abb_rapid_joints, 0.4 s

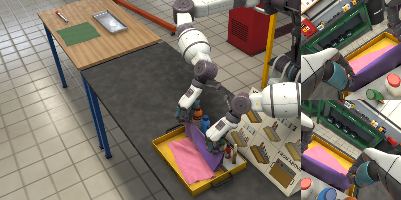R joints 96 25 -101 94 50 -71 85, 752 27 155, -3 1 -100, 100 -8 -3, 4, tips 17 57 152, 30 69 155, 6 93 154. L joints 89 50 -94 96 54 -55 54, 766 230 126, -4 0 -100, -100 8 4, 0, tips 22 -52 152, 30 -70 154, 6 -67 152. Torso joints 557. Base. Camera 1509 1013 1288, -38 -68 -63, -83 55 -9
T_ROB_R: MoveAbsJ [96.3,25.0,-101.0,94.4,50.1,-70.9,84.7], vmax, fine, tool0;
T_ROB_R: g_MoveTo 4.0;
T_ROB_R: Set_thumb [17.3,57.0,152.0];
T_ROB_R: Set_index [29.9,69.3,154.9];
T_ROB_R: Set_middle [5.7,93.5,153.5];
T_ROB_L: MoveAbsJ [88.8,50.0,-93.9,96.4,53.5,-54.9,54.4], vmax, fine, tool0;
T_ROB_L: g_MoveTo 0.0;
T_ROB_L: Set_thumb [22.1,-51.7,151.8];
T_ROB_L: Set_index [29.6,-70.3,154.3];
T_ROB_L: Set_middle [5.7,-66.5,152.4];
Set_torso [556.7];
Set_base [0.0,0.0,0.0];

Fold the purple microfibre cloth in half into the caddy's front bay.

T_ROB_R: MoveAbsJ [96.3,24.9,-101.0,94.4,50.1,-70.9,84.7], vmax, fine, tool0;
T_ROB_R: g_MoveTo 0.0;
T_ROB_R: Set_thumb [22.6,66.2,148.8];
T_ROB_R: Set_index [29.2,59.1,151.1];
T_ROB_R: Set_middle [5.7,93.9,153.6];
T_ROB_L: MoveAbsJ [88.8,50.0,-94.0,96.3,53.6,-54.9,54.3], vmax, fine, tool0;
T_ROB_L: Set_thumb [22.9,-59.1,149.4];
T_ROB_L: Set_index [29.3,-61.9,151.2];
T_ROB_L: Set_middle [5.7,-66.1,152.2];
Set_base [-0.1,0.0,0.0];
